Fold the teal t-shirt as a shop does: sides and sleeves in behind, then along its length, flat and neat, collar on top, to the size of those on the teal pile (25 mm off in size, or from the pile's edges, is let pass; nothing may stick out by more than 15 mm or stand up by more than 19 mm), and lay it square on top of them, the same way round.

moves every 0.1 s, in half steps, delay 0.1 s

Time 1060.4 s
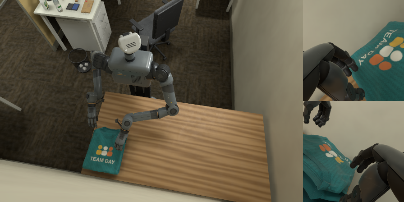C566 R383857360505583444507444417063t517507624i527585625m506586625r484586621e379808490 L436853311491597478535524591037t517480623i526426625m506427625r485426621e536816374

R505510529484500498500 L484506420510496497500
R505510529484500498500 L482508419509496499500
R506512530484500498500 L483510417509496499500
R506514532485500499500 L484514420509496499500
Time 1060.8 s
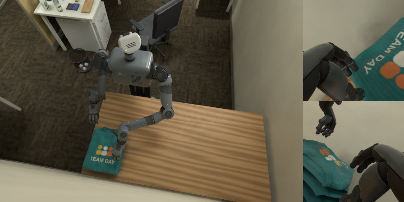C566 R384859366506575434507434425063t517507624i527585625m506586625r484586621e393809494 L433855293494599485532516593037t517480623i526426625m506427625r485426621e525812366

R506518532485500499500 L486516425506498500500e449472471
R505520534484500497500 L486518431506498500500e450470474
R505522534484500497500 L487524440506498500500
R506522532485500499500 L490532450506500500500
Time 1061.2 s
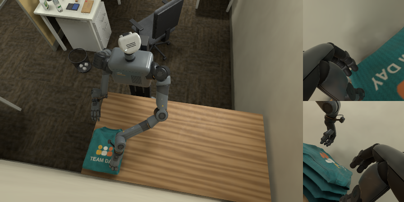C566 R385863373507567426506425434063t517507624i527585625m506586625r484586621e403809496 L429858277494600492530509595037t517480623i526426625m506427625r485426621e514805359

R505520527487500500500 L492538461506500502500
R503518522490500499500 L494542470504500501500
R503512516494500500500 L498534482
R501508509496500499500e491496501 L499520491500500500500
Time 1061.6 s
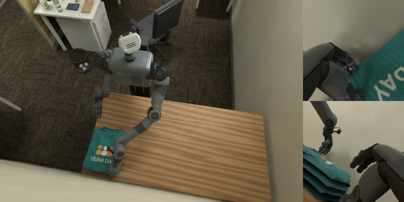C566 R386867378507560420505420440063t517507624i527585625m506586625r484586621e408810496 L428867270494600497530505595037t517480623i526426625m506427625r485426621e501802358

R501504504 L501512496
hold
hold
hold
L500500500
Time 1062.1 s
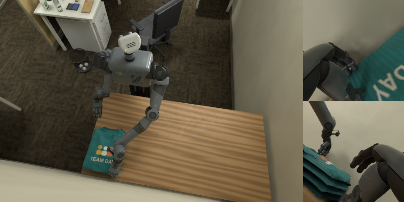C566 R386867379507559419505419441063t517507624i527585625m506586625r484586621e407809496 L428869269493600497530505595037t517480623i526426625m506427625r485426621e498801358

hold
L500502500
L500506500
L500508500
L498508499
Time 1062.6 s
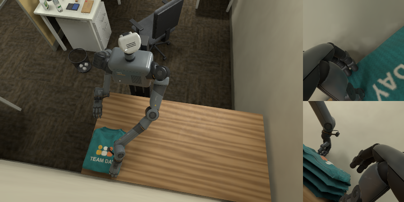C566 R386867379507559419505419441063t517507624i527585625m506586625r484586621e407809496 L428870269493600497530505595037t517480623i526426625m506427625r485426621e498801359

L498506499
L500508500
L500508500m500499500
L500508500
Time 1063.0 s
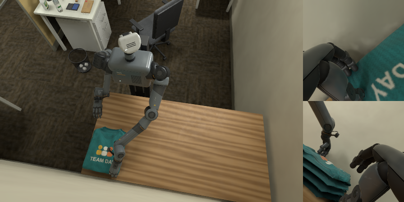C566 R386867379507559419505419441063t517507624i527585625m506586625r484586621e407809496 L428871269493600496530505595038t517481623i526426625m506427625r485426621e496801359

L500508500
R500500500 Lm500499500
L500508500
hold
Lt500499501
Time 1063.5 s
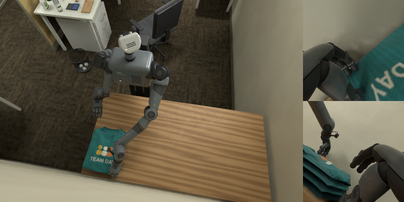C566 R386867379507559419505419441063t517507624i527585625m506586625r484586621e407809496 L428871269493600496530505595038t516481624i526426625m506426624r485426621e495801359

L500508500
hold
hold
L500510500t501499500
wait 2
L502504501
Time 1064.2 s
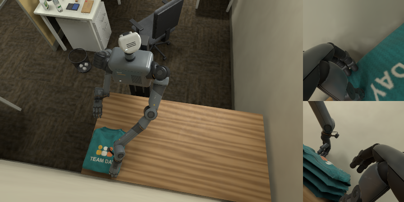C566 R386867379507559419505419441063t517507624i527585625m506586625r484586621e407809496 L427871269494600496530505595038t516480624i526426625m506426624r485426621e495801359

L501494503t501499499
L502480505
L503468510
L505468515t500501500
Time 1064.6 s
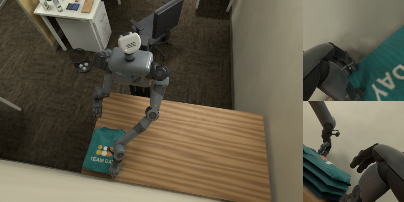C566 R386867379507559420505419441063t517507624i527585625m506586625r484586621e407809496 L428868270494600496530505595037t517479623i526426625m506426625r485426621e498802359

L505476521
L508488532503500499500m500501500
L510498544505500498500
L512500551505502498500
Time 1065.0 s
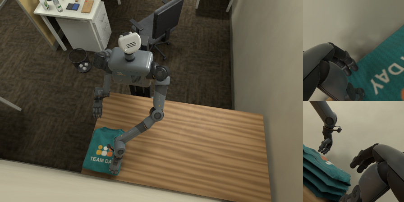C566 R386867379507559419505419441063t517507624i527585625m506586625r484586621e407809496 L429864276494600497530504595037t517480623i526426625m506426625r485426621e506804359

L513500553505502498500
L511500546505500498500
L508504532503500497500e520506503
L503518520
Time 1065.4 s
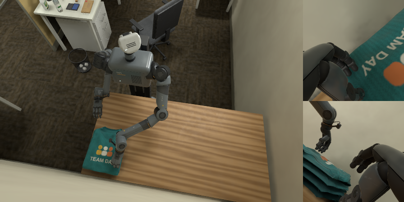C566 R386867379507559419505419441063t517507624i527585625m506586625r484586621e407809496 L431864286496600500531501595037t517480623i526426625m506427625r485426621e514808362

L502530513
L499528508502500501500
L499518502
L500508500
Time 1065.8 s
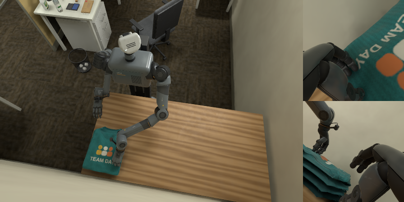C566 R386867379507559419505419441063t517507624i527585625m506586625r484586621e407809496 L432869288496600501531500595037t517480623i526426625m506427625r485426621e515810363

hold
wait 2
L500504500
L500506500
L499508502
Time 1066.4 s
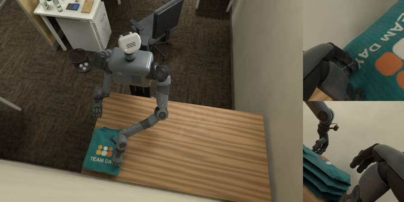C566 R386867379507559419505419441063t517507624i527585625m506586625r484586621e407809496 L432870288496600501531500595037t517480623i526426625m506427625r485426621e514810363

L500508500m500499500
L500508500
Lr500501499
L499506502
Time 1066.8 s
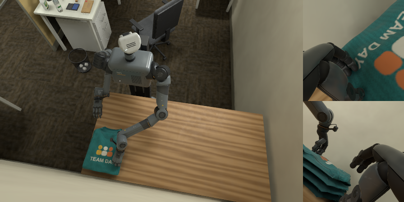C566 R386867379507559419505419441063t517507624i527585625m506586625r484586621e407809496 L432871288496600501531500595037t517480623i526426625m506427624r485426621e514810363

L500508500
hold
Lt500501501r500499501
L499508502
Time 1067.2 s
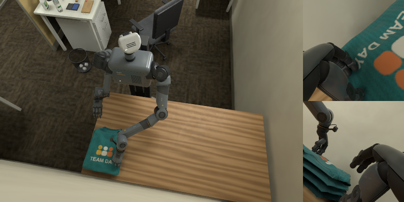C566 R386867379507559419505419441063t517507624i527585625m506586625r484586621e407809496 L432872288496600501531500595037t517480624i526427625m506427624r485426621e514810363

hold
Lm500498501
L502510501
hold
Lt500502500
hold
Lr500499500
hold
Lt500502500
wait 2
Li500499500
L499506502m500498501
L499500502t500502499
L502490501501500498500r500501500
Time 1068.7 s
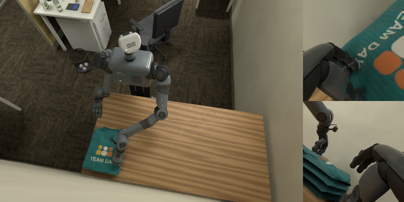C566 R386867379507559419505419441063t517507624i527585625m506586625r484586621e407809496 L432871288496600501531500595038t517480624i526426625m506426625r485425621e514810363

L501476503501500496500t500502500
L499466502
L501462504501500498500t500499500i500501500m500501499r500503500
L502462507499500497500t500494500i500503500m500503499r500505500
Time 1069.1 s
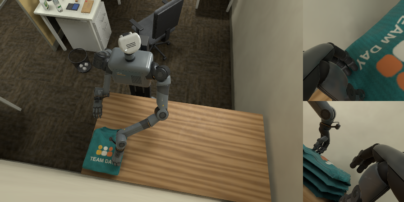C566 R386867379507559419505419441063t517507624i527585625m506586625r484586621e407809496 L432866289498600501531499595041t517482623i526426625m506425625r485426621e515810363

L502466513496500499500t500499500i500501500m500501499r500499500
L502470518494500500500
L503480516t500501500i500499500
L502488511498500499500
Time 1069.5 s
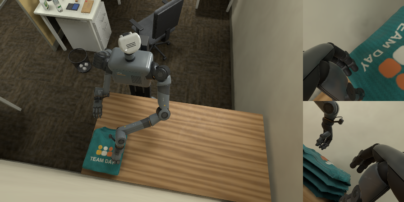C566 R386867379507559419505419441063t517507624i527585625m506586625r484586621e407809496 L432859292499600498531502595037t517480623i526427625m506426624r485427621e518809363

hold
hold
hold
hold
R501498498502500501500t500503500i500497500m500495500r500495500 L501496503
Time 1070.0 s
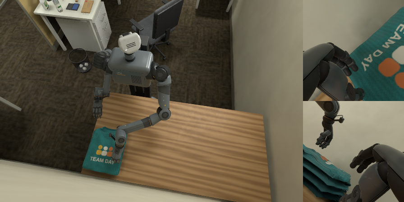C566 R386867379507559419505419441063t517507624i527585625m506586625r484586621e407809496 L433858293499600498531503595037t517480623i526427625m506426624r485426621e519810363

R499494496504500501500t500509500i499491500m500490500r501490500 L502494505
R500490489508500501500t500510500i499489500m500489500r501489500 L504490508
R497486484513500500500t500509500i500496500m500495500r500495500 L505484510
R497482480516500502500t500503500i500496500m500497500r500497500 L506476513501502498500
